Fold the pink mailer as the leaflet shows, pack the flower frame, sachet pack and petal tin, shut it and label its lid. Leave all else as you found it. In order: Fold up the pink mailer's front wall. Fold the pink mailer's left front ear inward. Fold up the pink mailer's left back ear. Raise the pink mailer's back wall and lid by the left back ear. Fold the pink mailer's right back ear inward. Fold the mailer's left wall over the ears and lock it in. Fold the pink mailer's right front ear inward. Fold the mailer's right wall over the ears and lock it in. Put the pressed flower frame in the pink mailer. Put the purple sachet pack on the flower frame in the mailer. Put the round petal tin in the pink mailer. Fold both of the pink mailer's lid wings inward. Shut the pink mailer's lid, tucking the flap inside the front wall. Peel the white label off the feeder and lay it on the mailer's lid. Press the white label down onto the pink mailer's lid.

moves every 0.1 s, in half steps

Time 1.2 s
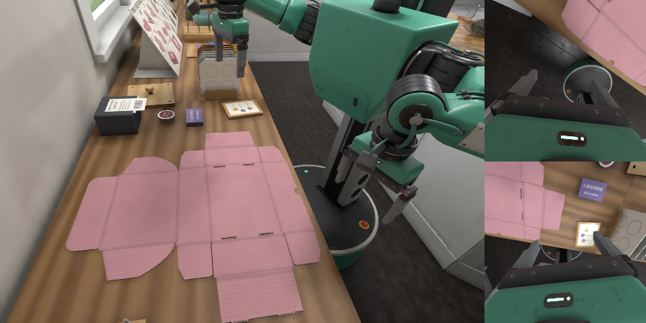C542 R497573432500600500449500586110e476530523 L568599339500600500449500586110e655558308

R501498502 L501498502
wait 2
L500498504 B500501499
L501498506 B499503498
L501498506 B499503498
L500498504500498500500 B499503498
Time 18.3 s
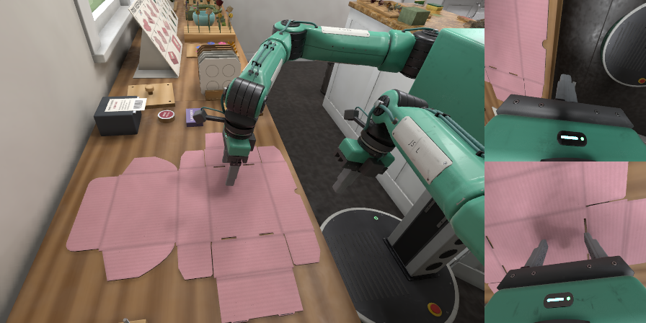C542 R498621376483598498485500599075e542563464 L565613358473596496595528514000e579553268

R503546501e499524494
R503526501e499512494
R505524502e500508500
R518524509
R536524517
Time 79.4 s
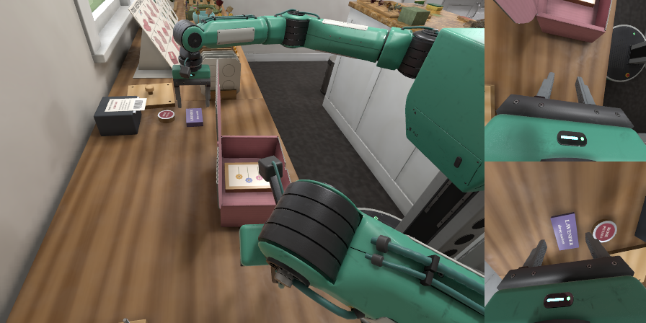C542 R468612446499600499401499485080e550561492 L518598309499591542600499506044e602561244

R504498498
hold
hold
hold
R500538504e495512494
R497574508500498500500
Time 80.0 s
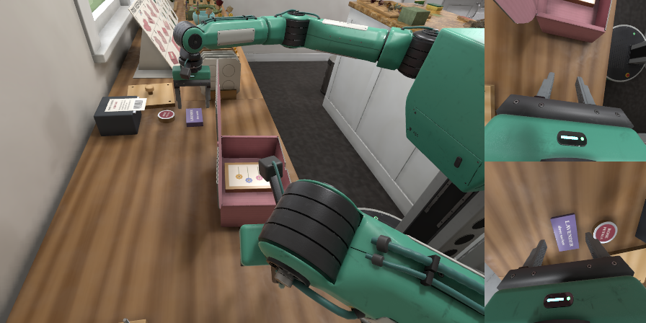C542 R468612446498600499401498485080e550562492 L518598309499591542600499506044e602561244

R497568508
R502538504500500500463
R504512500
hold
hold
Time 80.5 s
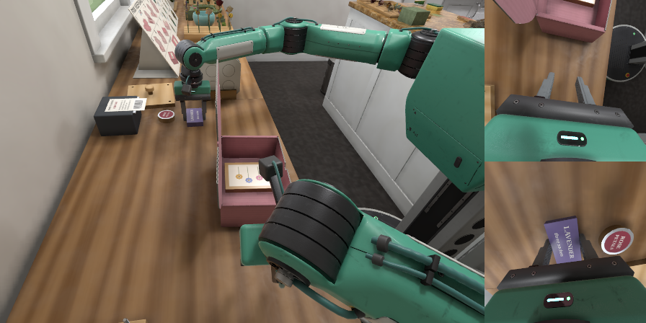C542 R467625447499600500401499484053e550566492 L519598309499591542600499506044e602561244

R501490502
R503450501
R503414501
R503432501
R503476501
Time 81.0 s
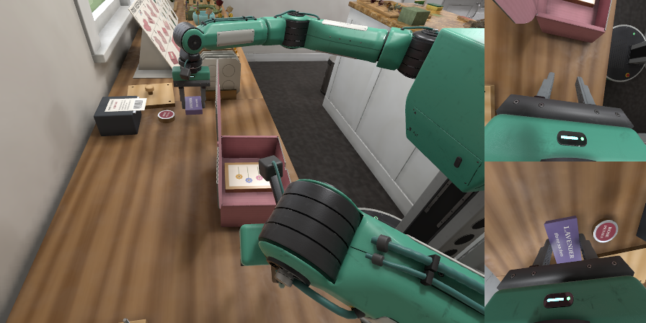C542 R467613447499600499401499484053e550562492 L519598309499591542600499506044e602561244

R502498499
hold
R508496498500504500500
R538484483500524500500e508490516
R569472464500546500500e516484530
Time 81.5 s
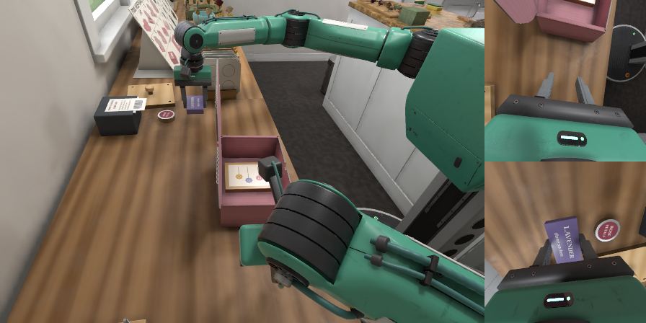C542 R470612446499600500400499492053e551561494 L518598309499591542600499506044e602561244

R584464457500556500500
R588466457499558498500
R585466456499558498500
R585468456499558498500
R587466455499558498500e508484512
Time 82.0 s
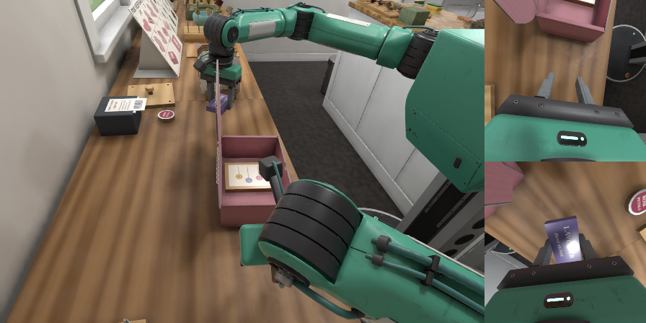C542 R493603434498600500410498544053e556557503 L518598309499591542600499506044e602561244

R587466455499558498500e506482508
R584468454499558498500e503482501
R579472448499560498500
R565478433499560498500
R551486415499558498500
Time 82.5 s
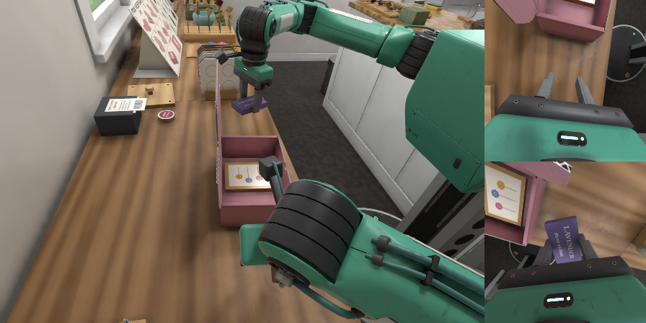C542 R512596421498600500443499582053e556552502 L518598309499591542600499506044e602561244

R537494407499554498500
R525502404497550499500
R500512399498540501500e462498414
R477524395498530501500e462502400
R473542395498522501500e466514394
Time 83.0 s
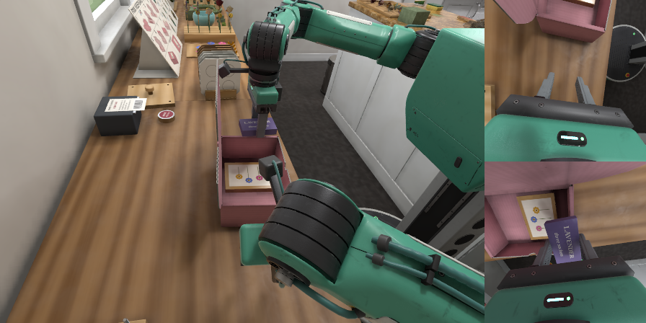C542 R516598392499600500487500599053e546551480 L518598309499591542600499506044e602561244

R475560407498516501500e473528404
R483582437498508501500e483546437
R492598468e491550464
R497580490e497542486 Le495502503
R500546500498500501518
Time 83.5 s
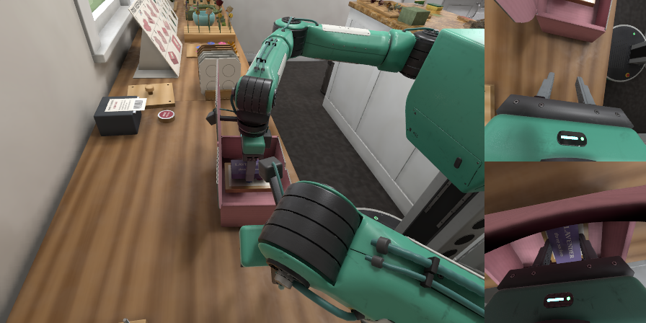C542 R512619376499600500495500600053e542561465 L518598309499591542600499506044e602561244

R502518504
hold
hold
R502494504500500500500
R504460503
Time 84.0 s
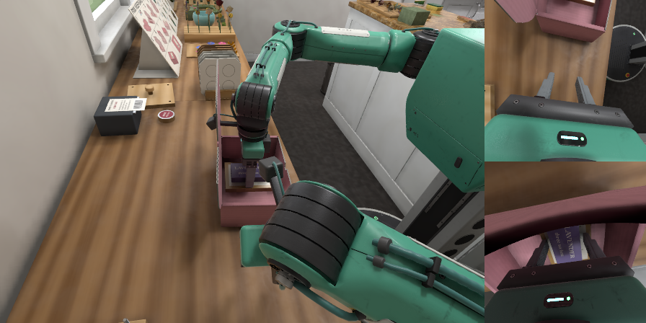C542 R512621376499600500495500600071e542562465 L518598309499591542600499506044e602561244

R508428503
R506444504
R504478503
hold
hold
